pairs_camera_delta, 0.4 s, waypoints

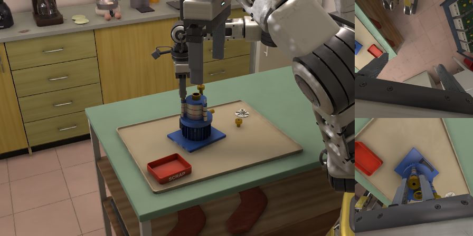R 17 -89 1418, 3 87 49, -5 -48 87, 26. L 54 -95 733, 3 87 49, -37 46 -81, 110. Base. Camera 804, -3 -87 -49

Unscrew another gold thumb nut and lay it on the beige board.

R: position x=+3 y=-4 z=-1 rotation rx=-1.3 ry=-39.5 rz=-21.9 grip=-9 | L: position x=+1 y=+0 z=+0 rotation rx=+0.0 ry=+0.0 rz=+0.1 | base forward=+0 left=+0 turn_left=+0.0
